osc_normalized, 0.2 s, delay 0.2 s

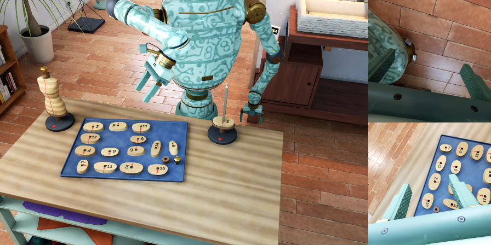R 540 -374 1186, 11 -63 -77, -99 -16 0, 64. L 12 358 462, 0 0 -100, 47 88 0, 110. Base. Camera 1489 -498 1862, -73 21 -65, 27 96 0

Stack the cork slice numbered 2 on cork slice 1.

[0.040, -0.165, -0.255, 0.001, 0.002, -0.303, -0.16, 0.000, 0.000, 0.000, 0.000, 0.000, 0.000, -1.00, 0.000, 0.000, 0.000]
